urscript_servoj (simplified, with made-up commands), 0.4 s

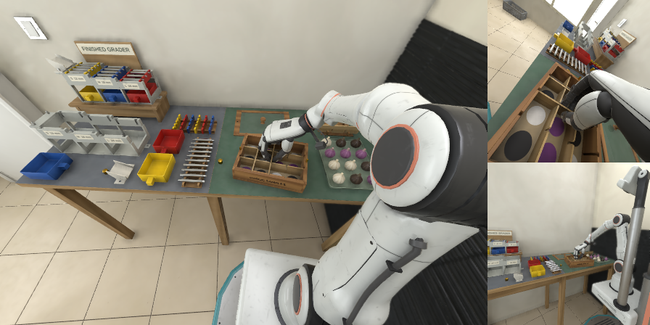R joints 3 8 113 25 76 -132, 516 130 54, 1 7 -100, 10 99 7, 6, tips 21 53 176, 34 79 178, 10 79 178, -15 61 80, -31 59 72. Torso joints 373. Base. Camera 17 169 614, 63 10 -77, 16 -99 0
servoj([0.0479, 0.1460, 1.9760, 0.4365, 1.3299, -2.2973])
rq_move(245)
set_thumb([0.021, 0.053, 0.176])
set_index([0.034, 0.079, 0.178])
set_middle([0.010, 0.079, 0.178])
set_ring([-0.015, 0.061, 0.080])
set_little([-0.031, 0.059, 0.072])
set_torso([0.373])
set_base([0.000, 0.000, 0.0000])

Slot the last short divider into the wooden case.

servoj([0.0500, 0.1220, 1.9483, 0.4032, 1.3758, -2.2743])
rq_move(240)
set_index([0.034, 0.081, 0.178])
set_middle([0.009, 0.081, 0.178])
set_ring([-0.015, 0.058, 0.088])
set_little([-0.030, 0.055, 0.081])
